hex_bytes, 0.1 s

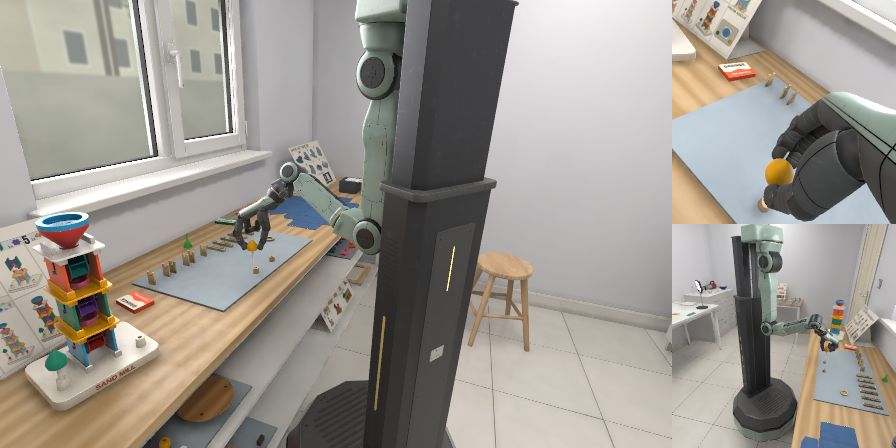R -253 480 1076, -1 98 -22, -100 0 5, 29, tips 19 31 149, 30 79 150, 8 79 149, -13 49 72. Base. Camera 595, 1 35 94, 100 -4 0

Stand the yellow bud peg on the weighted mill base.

9068627FE7F27FD843DFC800800800800800800800800800800800800800800800
